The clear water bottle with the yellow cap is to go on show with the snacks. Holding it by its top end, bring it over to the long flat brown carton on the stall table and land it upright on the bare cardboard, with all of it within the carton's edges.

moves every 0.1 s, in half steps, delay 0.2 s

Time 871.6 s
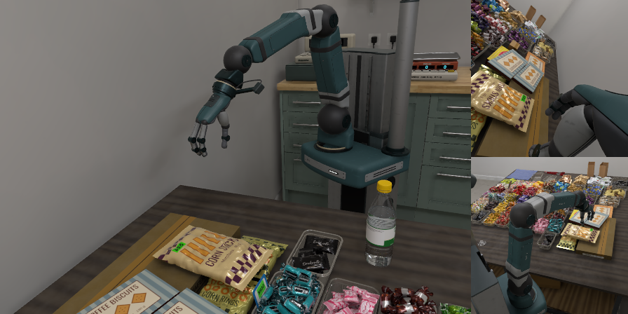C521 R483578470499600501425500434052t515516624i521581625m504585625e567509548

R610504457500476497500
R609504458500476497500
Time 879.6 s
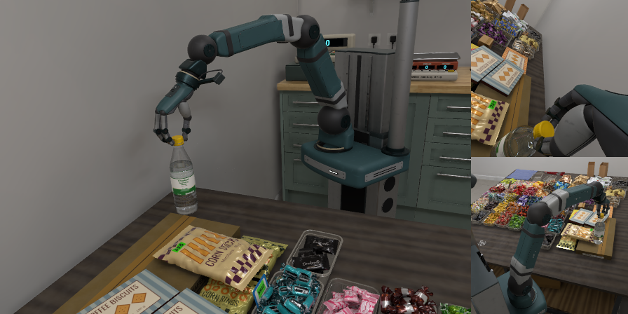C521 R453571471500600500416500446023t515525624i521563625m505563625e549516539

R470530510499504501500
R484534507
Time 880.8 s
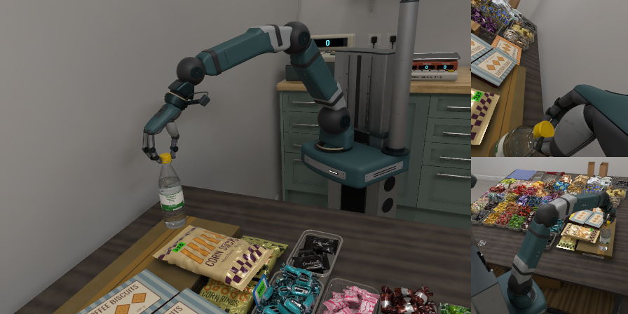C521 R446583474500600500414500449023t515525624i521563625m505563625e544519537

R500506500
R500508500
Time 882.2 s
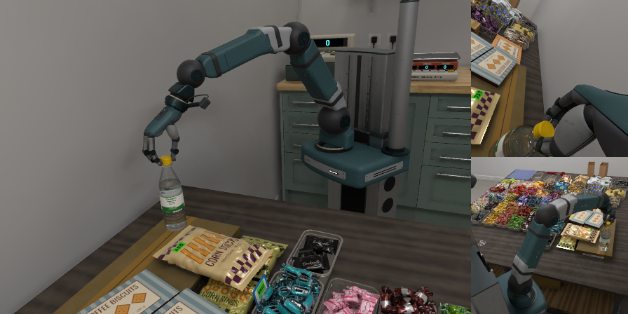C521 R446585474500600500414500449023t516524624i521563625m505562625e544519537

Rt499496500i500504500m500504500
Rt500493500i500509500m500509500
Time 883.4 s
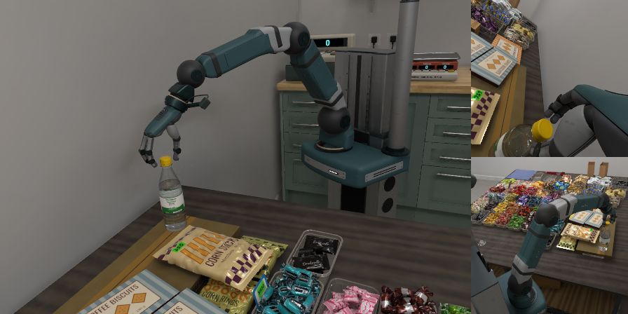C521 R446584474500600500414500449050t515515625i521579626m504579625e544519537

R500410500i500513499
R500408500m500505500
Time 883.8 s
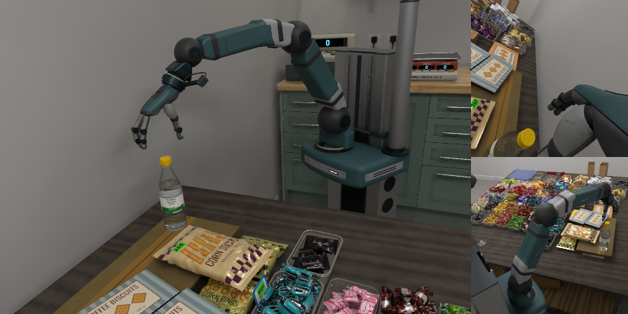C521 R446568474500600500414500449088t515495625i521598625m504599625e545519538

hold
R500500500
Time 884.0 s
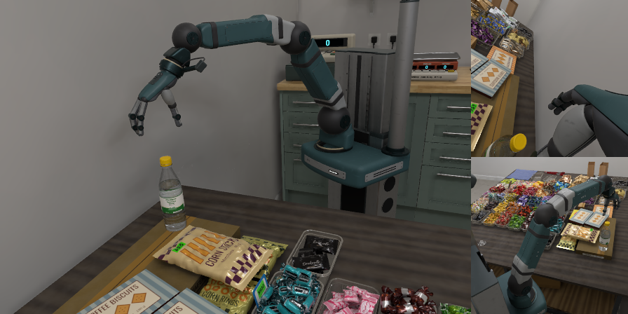C521 R446561474500600500414500449090t515494625i521599625m504600625e544519538

hold
hold
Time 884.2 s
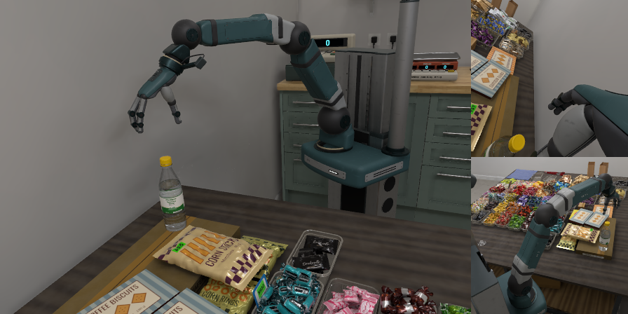C521 R446560474500600500414500449090t515494625i521599625m504600625e544519537

hold
hold
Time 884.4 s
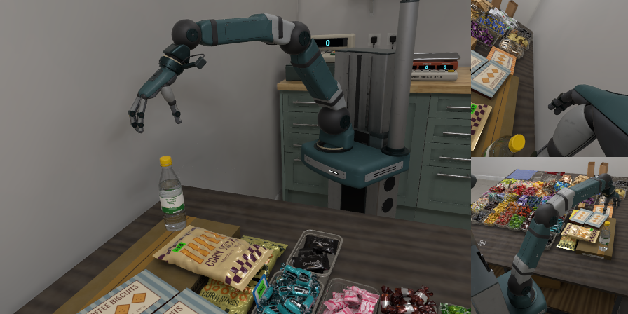C521 R446560474500600500414500449090t515494625i521599625m504600625e544519537

hold
hold
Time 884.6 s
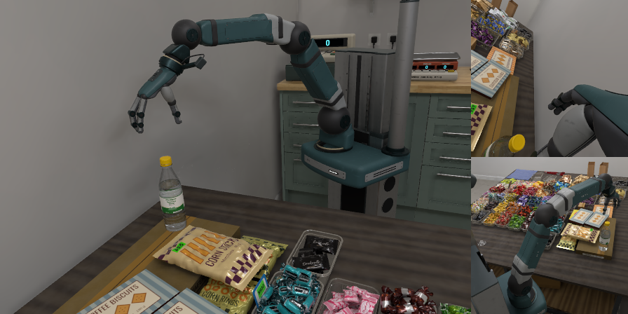C521 R446560474500600500414500449090t515494625i521599625m504600625e544519537

hold
hold
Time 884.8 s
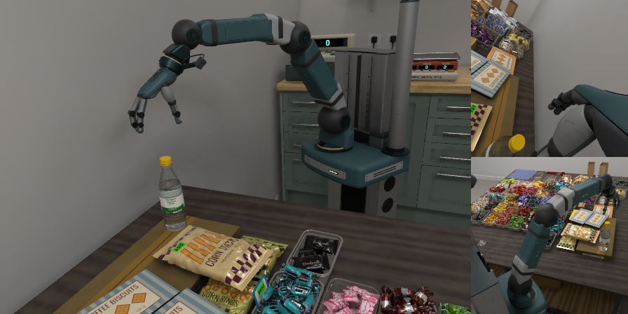C521 R446560474500600500414500449090t515494625i521599625m504600625e544519537

done
